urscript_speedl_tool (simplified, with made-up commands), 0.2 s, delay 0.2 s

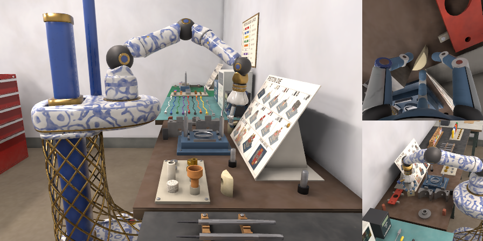R 238 287 1125, -6 99 11, 47 12 -88, 45, tips 0 -31 147, 27 15 146, -26 15 146. Base. Camera 337, 0 24 97, 100 1 0

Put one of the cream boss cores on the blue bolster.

speedl(in_tool([0.000, 0.000, 0.000, 0.00, 0.00, 0.00]), a=5)
rq_move(174)
set_thumb([0.000, 0.008, 0.002])
set_index([-0.006, -0.003, 0.000])
set_middle([0.006, -0.003, 0.000])
set_base([0.000, 0.000, 0.00])
